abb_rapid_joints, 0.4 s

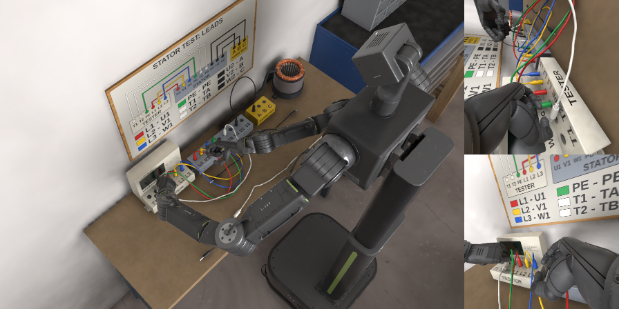R joints 27 -7 -68 75 -20 -32 107, 457 269 982, 10 81 -57, 99 -1 15, 8, tips 15 25 91, 15 54 91, 5 37 62, -8 34 55, -18 32 50. L joints 14 61 -33 70 -52 31 45, 531 458 922, 66 21 -72, -30 95 0, 8, tips 14 -25 90, 15 -55 92, 5 -36 62, -8 -33 55, -18 -33 50. Torso joints 879. Base. Camera -181 824 2383, 37 -38 -85, -72 -70 1
T_ROB_R: MoveAbsJ [27.5,-7.0,-67.8,74.8,-20.1,-32.4,106.6], vmax, fine, tool0;
T_ROB_R: g_MoveTo 8.0;
T_ROB_R: Set_thumb [14.5,24.8,90.7];
T_ROB_R: Set_index [14.6,53.9,91.4];
T_ROB_R: Set_middle [5.5,36.9,62.0];
T_ROB_R: Set_ring [-8.0,33.7,55.2];
T_ROB_R: Set_little [-17.6,32.5,49.8];
T_ROB_L: MoveAbsJ [14.3,61.3,-33.4,69.8,-51.6,30.8,44.6], vmax, fine, tool0;
T_ROB_L: g_MoveTo 8.1;
T_ROB_L: Set_thumb [14.4,-24.8,90.4];
T_ROB_L: Set_index [14.7,-54.8,91.7];
T_ROB_L: Set_middle [4.8,-36.2,61.8];
T_ROB_L: Set_ring [-8.1,-33.4,55.4];
T_ROB_L: Set_little [-17.9,-32.7,50.3];
Set_torso [879.2];
Set_base [0.0,0.0,0.0];

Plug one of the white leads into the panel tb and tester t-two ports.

T_ROB_R: MoveAbsJ [27.5,-6.9,-67.8,74.9,-20.0,-32.4,106.6], vmax, fine, tool0;
T_ROB_R: Set_thumb [15.0,24.3,90.7];
T_ROB_R: Set_index [14.5,53.8,91.3];
T_ROB_R: Set_middle [5.5,36.8,61.4];
T_ROB_R: Set_ring [-8.1,33.6,55.3];
T_ROB_R: Set_little [-17.4,32.5,49.8];
T_ROB_L: MoveAbsJ [13.8,57.2,-32.2,64.9,-50.8,32.1,39.5], vmax, fine, tool0;
T_ROB_L: g_MoveTo 8.3;
T_ROB_L: Set_thumb [14.3,-24.9,90.4];
T_ROB_L: Set_index [14.1,-55.1,91.6];
T_ROB_L: Set_middle [4.7,-36.3,62.1];
T_ROB_L: Set_ring [-8.1,-33.3,55.3];
T_ROB_L: Set_little [-17.7,-32.7,50.7];
